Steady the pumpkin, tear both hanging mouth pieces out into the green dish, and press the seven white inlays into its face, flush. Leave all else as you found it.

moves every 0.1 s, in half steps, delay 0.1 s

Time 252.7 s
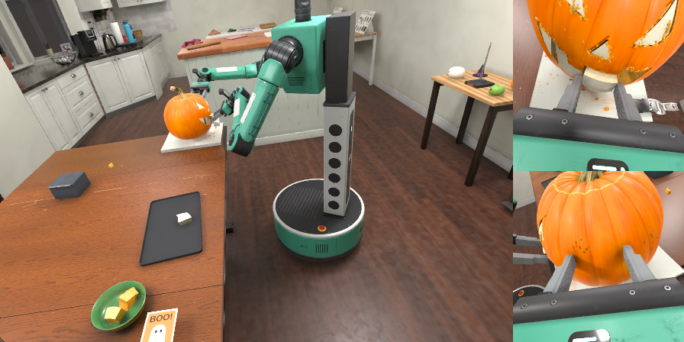C532 R394623675475542413404501528070e501605731 L421642643416553513508489599047e466639547

L498498499501500503500
L501498498
L503498499500500500500
hold
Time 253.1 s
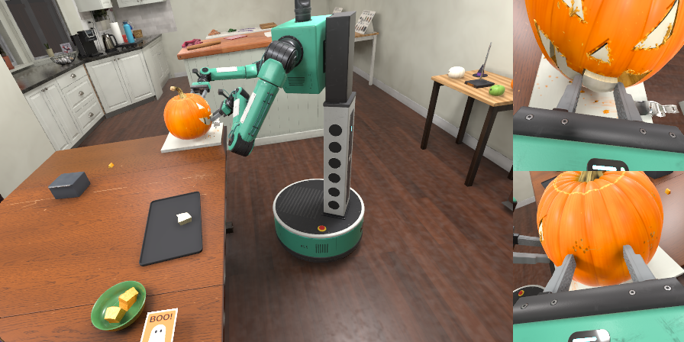C532 R394623675475542413404501528070e501605731 L421642643416552513508489599047e466639547

hold
L501498498500500500511
hold
hold
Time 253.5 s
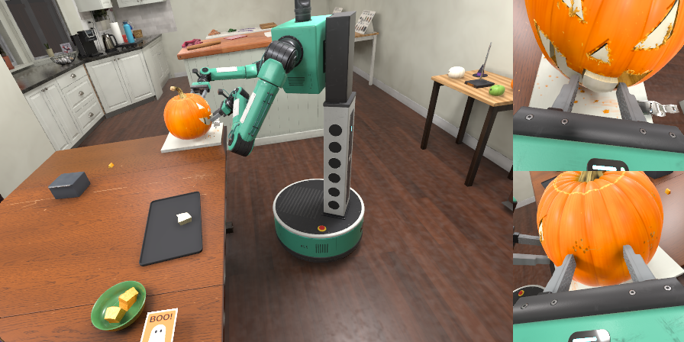C532 R394623675475542413404501528070e501605731 L420642643416553513508489599058e466639547

hold
L504498500
L515500500
L527504498500500504500
L522504490501496522500
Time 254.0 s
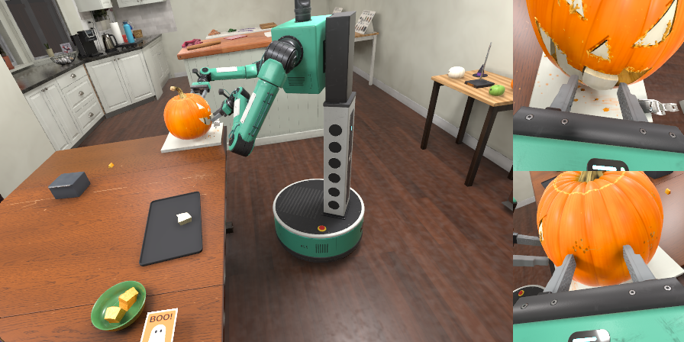C532 R394623675475542413404501528070e501605731 L423642643415552513508489599058e467640547

L509504478502492542500
L499502471502492557500
L495500470503492564500
L497500472503492560500
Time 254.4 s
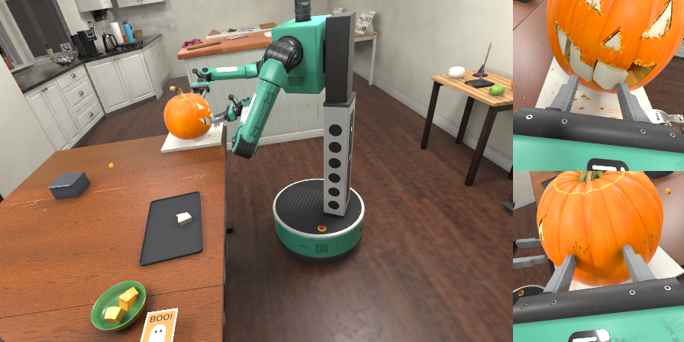C532 R394623675475542413404501528070e501605731 L424643639403523509507490599058e470640543

L495498476503494549500
L493496486501496529500
L491496496500498511500
L491496501
